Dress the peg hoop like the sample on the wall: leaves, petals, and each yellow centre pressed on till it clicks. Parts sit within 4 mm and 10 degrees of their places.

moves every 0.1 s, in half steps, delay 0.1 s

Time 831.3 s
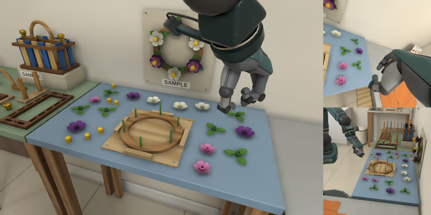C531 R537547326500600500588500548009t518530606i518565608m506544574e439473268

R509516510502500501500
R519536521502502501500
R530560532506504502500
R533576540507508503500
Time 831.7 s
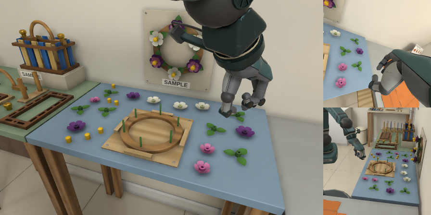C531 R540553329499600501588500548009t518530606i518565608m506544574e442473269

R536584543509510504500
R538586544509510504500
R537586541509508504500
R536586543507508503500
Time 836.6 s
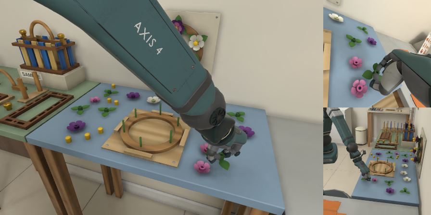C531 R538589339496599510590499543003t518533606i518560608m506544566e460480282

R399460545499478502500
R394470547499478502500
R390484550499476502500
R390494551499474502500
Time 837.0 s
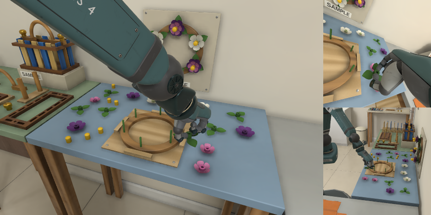C531 R518580347495599509583500556003t518533606i518560608m506544566e446475277

R387502553500472500500
R385506552500472500500
R390508550499472502500
R398508546499474502500
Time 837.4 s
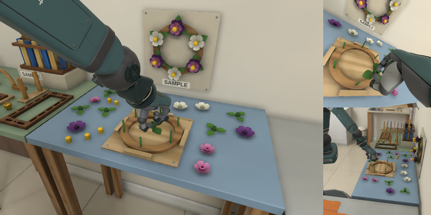C531 R495580356493600507570500571003t518533606i518560608m506544566e439473274

R422506537502480501500
R444504524502488501500
R470502516501494503500
R486502507
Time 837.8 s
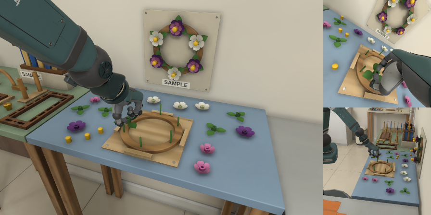C531 R480581363492600506559500580003t518533606i518560608m506544566e437473275

hold
R497500501
hold
hold
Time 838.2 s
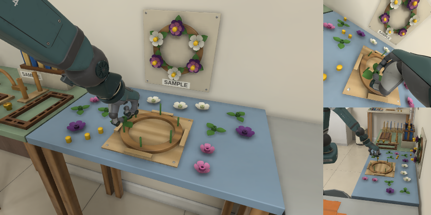C531 R478581364491599506559500581003t518533606i518560608m506544566e436473275

R494502519500496500500
R489504537500492500500
R491512533
R494518519500496500500
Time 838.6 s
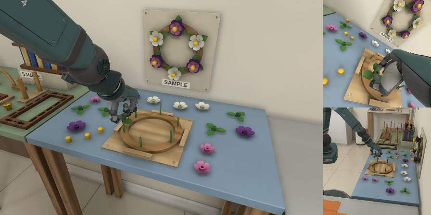C531 R477582369491599505556500583003t518533606i518560608m506544566e437474278

R497522507
R498526504
R498536499
R498546499
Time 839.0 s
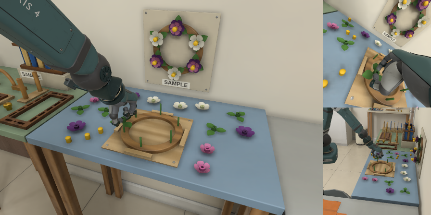C531 R476587370491599505555500583003t518533606i518560608m506544566e439475282

R500546500501498498500
R500534500
R500518500
hold
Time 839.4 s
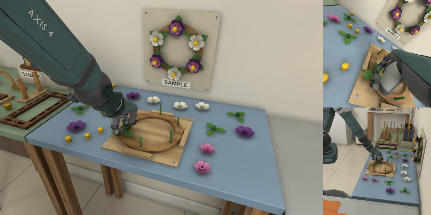C531 R476595370492600506554500584003t518533606i518560608m506544566e442477288

hold
hold
Rt500501500i500498500
Rt500499500i500499500
Rt500498500i500502500
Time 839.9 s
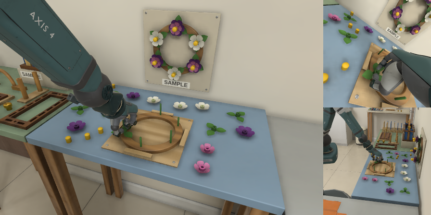C531 R476595370492600506554500584003t518533606i518560608m506544566e442477289

Rt500497500i500503500
hold
Ri500502500
R500490500m500500504
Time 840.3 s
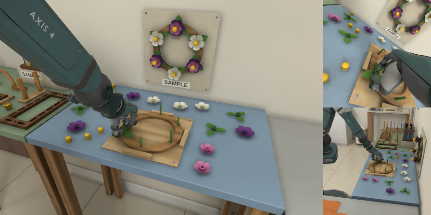C531 R476595370492600506554500584008t518530606i518562608m506544566e442477289

R500470500m500500506
R500452500i500501500m500500506
R499444502m500500504
R490458518498494499500
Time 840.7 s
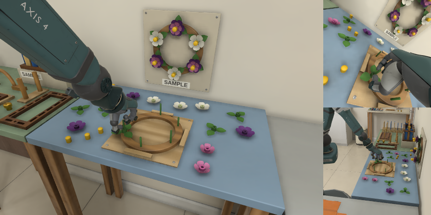C531 R476590370492600506554500584008t518530606i518564608m506543571e441476285

R474484541496486498500m500500502
R462508566497478497500
R452520580498474495500
R448526584499472493500
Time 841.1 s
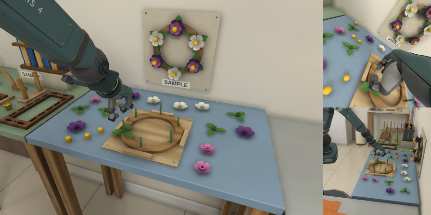C531 R472585378493600503547500588009t518530606i518564608m506543574e440476286

R444530587499472493500
R446528584498474495500
R450522579498478495500
R458516565500482496500
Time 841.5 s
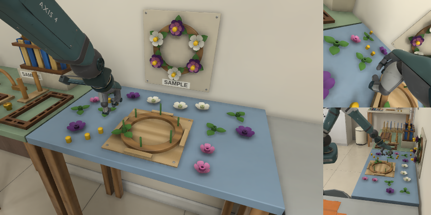C531 R461591395498600500529501596009t518530606i518564608m506543574e440482301

R467510547501488498500
R480506526
hold
R497500503
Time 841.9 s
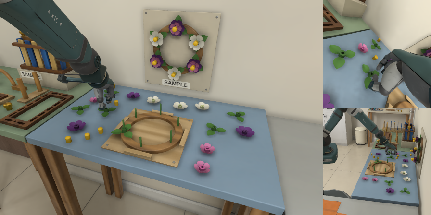C531 R455594405500600499520501598009t518530606i518564608m506543574e439486309

hold
hold
R501512498
R501524498
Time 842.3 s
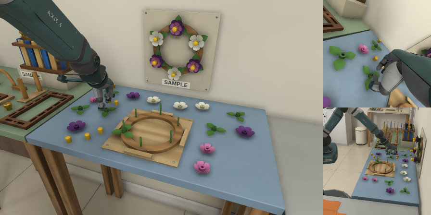C531 R454594406500600499520501598009t518530606i518564608m506543574e439486309

R500528500
R500522500
R500514500
hold
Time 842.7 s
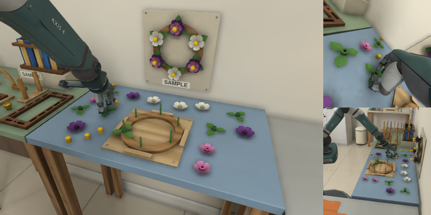C531 R454599406500600499520501598009t518530606i518564608m506543574e440488311

hold
Rt500505500i500495500
hold
Ri500495500
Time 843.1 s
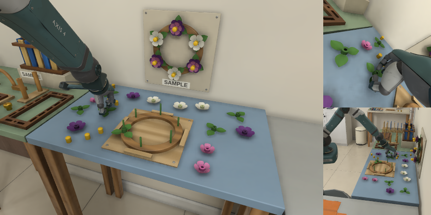C531 R454599406500600499520501598008t518531606i518563608m506543574e440489312

Rt500498500i500499499
Rt500500499i500497498m500500498
Rm500500497
Rt500503499m500500497
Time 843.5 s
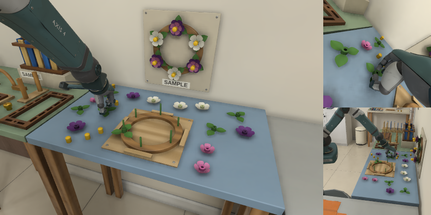C531 R454599406500600499520501598005t517532606i518560608m506543574e440489312

Ri500497499m500500497
Rm500500497
Rm500500497
Rt501503499m500500497
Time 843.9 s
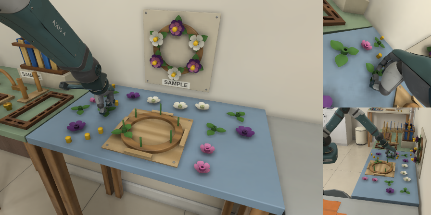C531 R454599406500600499520501598004t517533606i518560608m506543570e440489312

R503498499
R509486495500502500500
R520470489500504500500
R542452478500508500500
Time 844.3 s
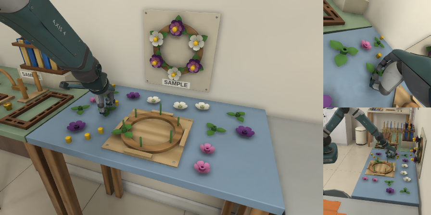C531 R455598405500600499520501598003t518533606i518560608m506543567e440488311

R563442468500514500500
R577442461500518500500
R583448457500518500500
R585466457500518500500
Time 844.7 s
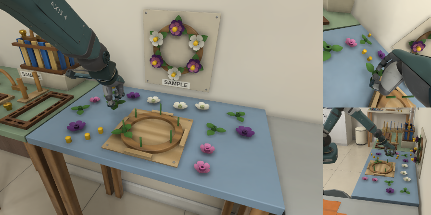C531 R467587399500600500529500596003t518533606i518560608m506543567e442483302

R582484458500518500500
R566500467500514500500
R544506477498508499500
R522504488498504499500
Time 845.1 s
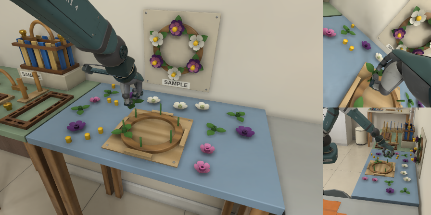C531 R482583392500600500541500591003t518533606i518560608m506543567e445481297

R510502496
hold
hold
R494506500501498498500
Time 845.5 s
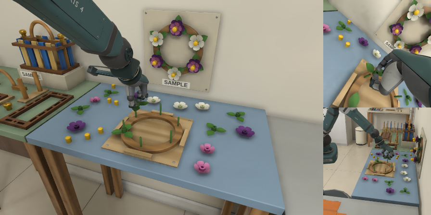C531 R485584390500600500542500591003t518533606i518560608m506543567e446481297

R487514499
R489520500500498500500
R496522500499500502500
R498524499502508505500
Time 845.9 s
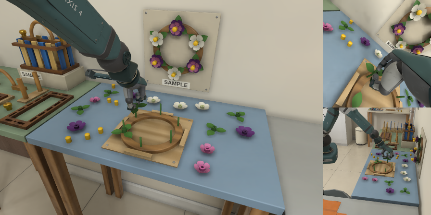C531 R484586390500600500541500591003t518533606i518560608m506543567e446481297

R500526500507516509500
R500526500509524515500
R500524500510526517500
R501522498509524515500
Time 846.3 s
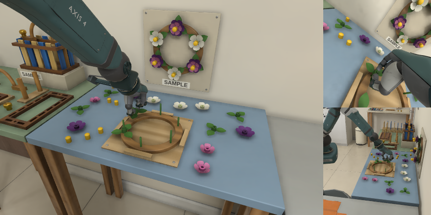C531 R483591390494600504550500586003t518533606i518560608m506543567e447483300

R501520498508518512500
R500512500504510506500
R500504500
hold
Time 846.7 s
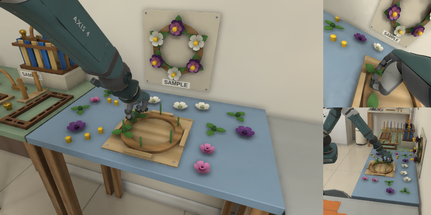C531 R483595390486598510562500579003t518533606i518560608m506543567e448484301

hold
Rt500501500i500499500
Rt499500500i500499500
Rt500498500i500502500
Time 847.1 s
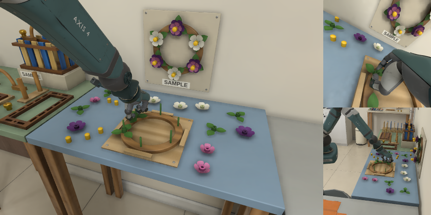C531 R483595390486598510562500579003t518533606i518560608m506543567e448484301

Rt500496501i500503499
hold
Rt500498500i499503500
R500488500t500500499m500500503
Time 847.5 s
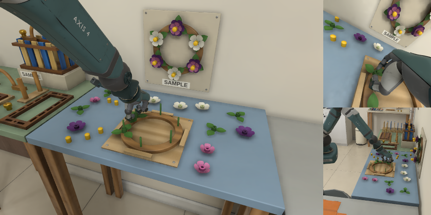C531 R483595390486599510561500579008t518530607i518562607m506543567e448484301

R500468500m500500505
R496458505500498500500m500500506
R489466517501496498500
R478480538499488497500
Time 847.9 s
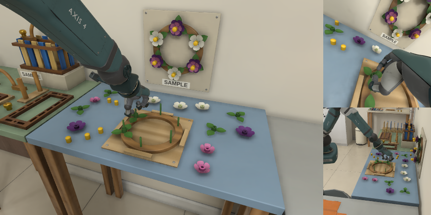C531 R483590391486599510561500579009t518530606i518564608m506543571e447482299

R460490564494476493500m500500501
R449498581492468488500
R442506586493464486500
R440510586495464487500
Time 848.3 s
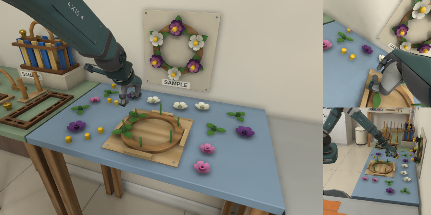C531 R476587402490599505548500588009t518530606i518564608m506543574e445485304

R440514588495464485500
R439516589497464486500
R439518589497466486500
R439516589500466485500
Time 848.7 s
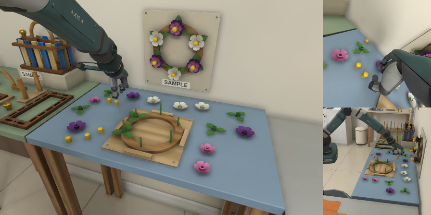C531 R464590420500600499523501597009t518530606i518564608m506543574e443493317

R440514588500468485500
R450510574500476489500
R462506554502486494500
R477504529503494499500
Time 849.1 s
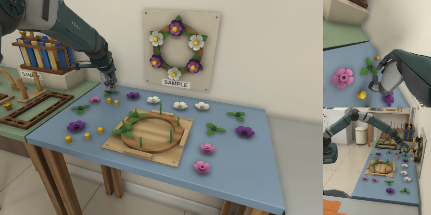C531 R453593438510600499501501600009t518530606i518564608m506543574e439505329

R491500511
hold
hold
hold
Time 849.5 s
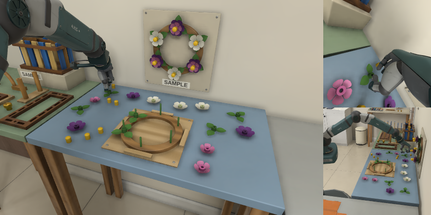C531 R450593442511599500499500600009t518530606i518564608m506543574e438508331

R500512500
R502524501
R504528500
R504524500
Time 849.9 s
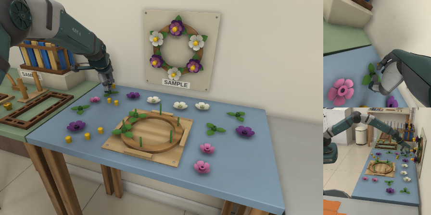C531 R450596442511599500499500600009t518530606i518564608m506543574e438509332

R503516499
hold
hold
Rt500505500i501495500
hold
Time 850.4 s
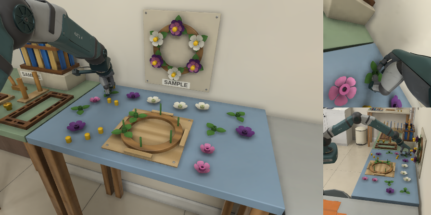C531 R451599442511599500499500600009t518530606i518564608m506543574e439510333

Ri501495500
Rt500500501i500499500
Rt500499499i500498498
Rt500500498i500497498m500500497
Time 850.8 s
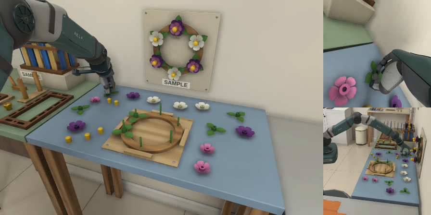C531 R451599442511599500499500600004t518533607i518561608m506543574e439510333

Rt500502498
Rm500500497
Rm500500497
Rm500500497
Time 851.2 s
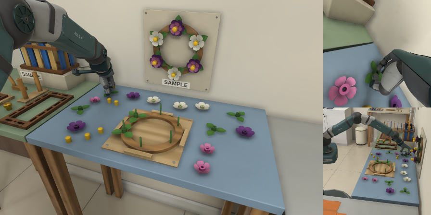C531 R451599442511599500499500600003t518533605i518560607m507543571e439510333

Rm500500497
R501496498i500497499m500501498
R506480492500502500500
R514462482
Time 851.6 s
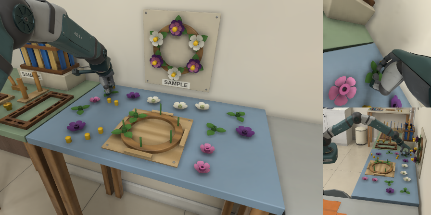C531 R451599442511599500499500600003t518534605i518560608m507544567e439510333

R531454457500506500500
R548456431500510500500
R559464416500512500500
R562474413500514500500
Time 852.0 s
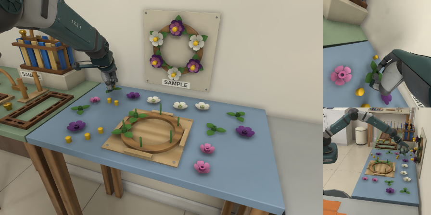C531 R457591433511599500503499600003t518534605i518560608m507544567e440501325

R562480413497514501500
R565482412497514501500
R566486410498516499500
R566488410498516499500
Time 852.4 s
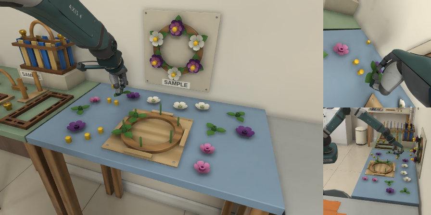C531 R469586415510599499513500599003t518534605i518560608m507544567e443490312

R567488411498518499500
R567488411498518499500
R567490411498518499500
R568492409498520499500
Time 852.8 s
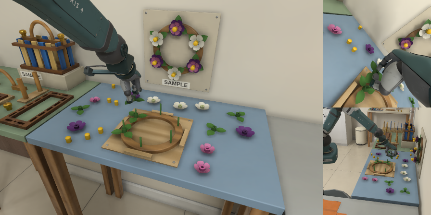C531 R483583396510599498525500597003t518534605i518560608m507544567e445482300

R568492409500520500500
R568492409500522500500
R566492408498522499500
R566494408497522501500
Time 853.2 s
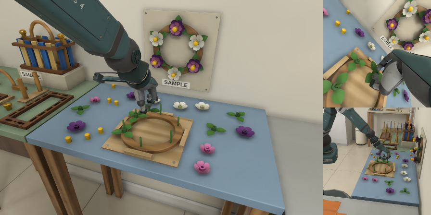C531 R496582378510599497539499592003t518534605i518560608m507544567e446478289

R565496412498522499500
R559498421498520499500
R547498439498516499500
R533500457500512500500
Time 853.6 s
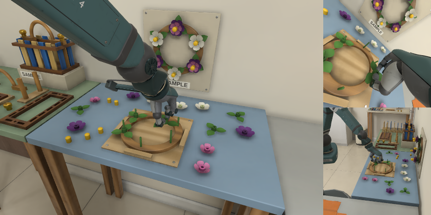C531 R508581360509599495553500585003t518534605i518560608m507544567e446476282

R518500477
hold
hold
R503500499498500499500
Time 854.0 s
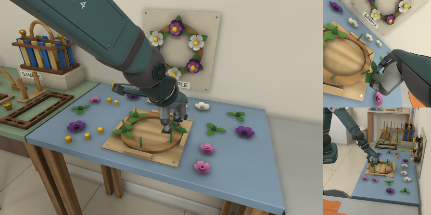C531 R512580355508599494558500582003t518534605i518560608m507544567e446475280

hold
R499502502
R495506511500498500500
R492512520500496500500
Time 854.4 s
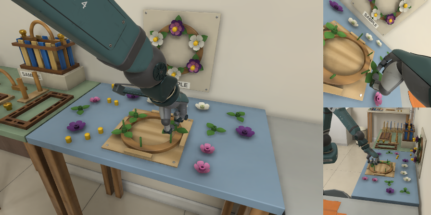C531 R512581355508599494557500582003t518534605i518560608m507544567e446476280

R492516518500496500500
R496518509
R497522501503504503500
R499522497506512507500
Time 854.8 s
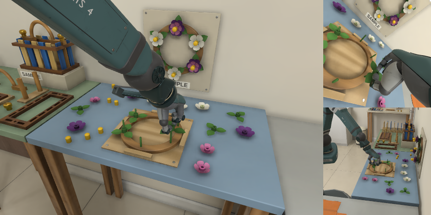C531 R511584358509599494556500583003t518534605i518560608m507544567e448477283

R501518498509520510500
R501516498512526514500
R500518500515530515500
R501520498515530515500
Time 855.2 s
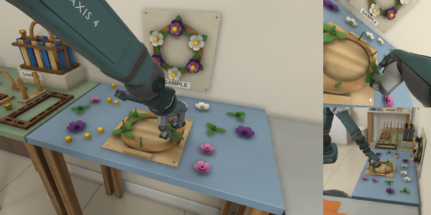C531 R511588357501600499566500575003t518534605i518560608m507544567e450477284

R501522498515530515500
R499524497516530513500
R499524497515524511500
R500520500512518507500
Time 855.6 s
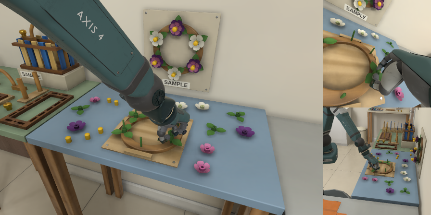C531 R510593358491599512581500559003t518534605i518560608m507544567e452478286

R500512500507510505500
hold
hold
Rt500501500
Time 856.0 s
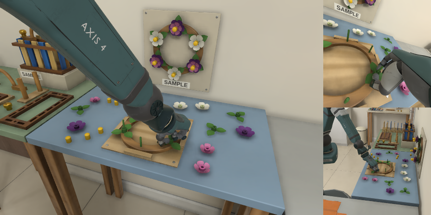C531 R510595358489598518586500551003t518534605i518560608m507544567e453479287

R500502500t500501500i500499500
Rt500499500i500501500
Rt500496501i500503500
Ri500503500
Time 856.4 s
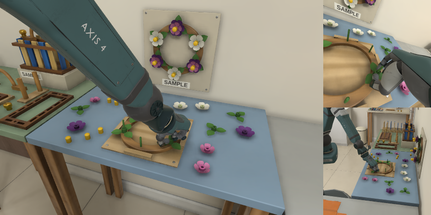C531 R510595358489598518586500551005t518533606i518561608m507544567e453479287

Rt500498500
R500496500m500500503
R500478500i500501500m500499504
R502458501m500499505
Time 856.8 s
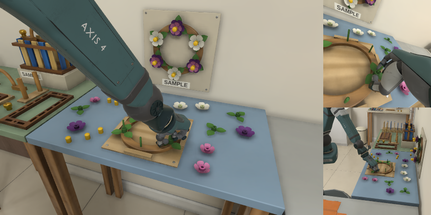C531 R510595358489598518586500551009t518530606i518563608m507544568e453479287

R504440502m500500504
R513434505500502500500m500500503
R538450518
R563478531500504500500
